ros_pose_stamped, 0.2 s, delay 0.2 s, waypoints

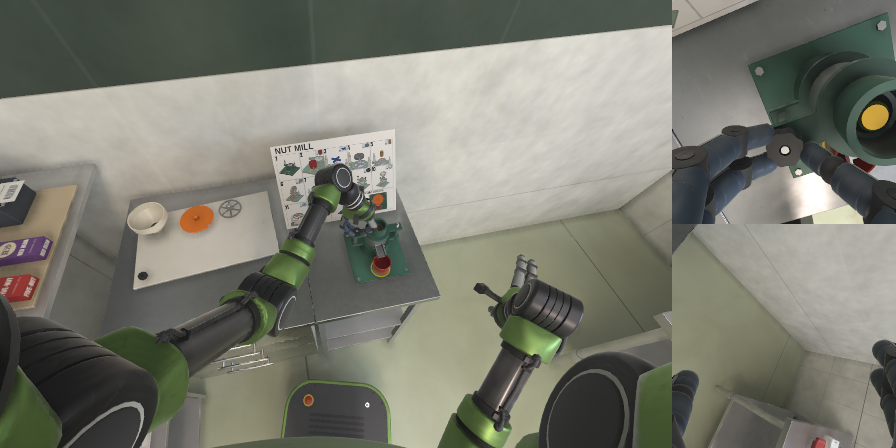R 388 -391 247, 69 -38 -62, 55 -30 78, 126, tips 0 -75 146, 12 74 147, -12 74 147. L 592 -28 131, 0 -1 -100, -16 -99 1, 17, tips 0 20 143, 12 -15 146, -12 -11 145. Base. Camera 103 4 918, 55 4 -84, 7 -100 0
right_pose: {position: {x: 0.3876, y: -0.3913, z: 0.2465}, orientation: {x: 0.775, y: 0.459, z: 0.221, w: 0.374}}
right_gripper: {position: 0.1261}
right_thumb: {thumb_x: 0.0000, thumb_y: -0.0749, thumb_z: 0.1456}
right_index: {index_x: 0.0115, index_y: 0.0737, index_z: 0.1467}
right_middle: {middle_x: -0.0115, middle_y: 0.0737, middle_z: 0.1467}
left_pose: {position: {x: 0.5918, y: -0.0277, z: 0.1313}, orientation: {x: 0.997, y: -0.083, z: 0.003, w: 0.006}}
left_gripper: {position: 0.0165}
left_thumb: {thumb_x: 0.0000, thumb_y: 0.0203, thumb_z: 0.1435}
left_index: {index_x: 0.0115, index_y: -0.0154, index_z: 0.1456}
left_middle: {middle_x: -0.0115, middle_y: -0.0114, middle_z: 0.1448}
base: {forward: 0.0000, left: 0.0000, turn_left: 0.000}

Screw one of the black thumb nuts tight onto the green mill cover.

right_pose: {position: {x: 0.3879, y: -0.3918, z: 0.2463}, orientation: {x: 0.775, y: 0.459, z: 0.221, w: 0.374}}
right_thumb: {thumb_x: 0.0000, thumb_y: -0.0748, thumb_z: 0.1456}
right_index: {index_x: 0.0115, index_y: 0.0736, index_z: 0.1468}
right_middle: {middle_x: -0.0115, middle_y: 0.0736, middle_z: 0.1468}
left_pose: {position: {x: 0.5922, y: -0.0278, z: 0.1316}, orientation: {x: 0.960, y: -0.279, z: -0.003, w: 0.012}}
left_gripper: {position: 0.0208}
left_thumb: {thumb_x: 0.0000, thumb_y: 0.0219, thumb_z: 0.1434}
left_index: {index_x: 0.0115, index_y: -0.0173, index_z: 0.1458}
left_middle: {middle_x: -0.0115, middle_y: -0.0145, middle_z: 0.1446}
base: {forward: 0.0001, left: -0.0001, turn_left: -0.001}
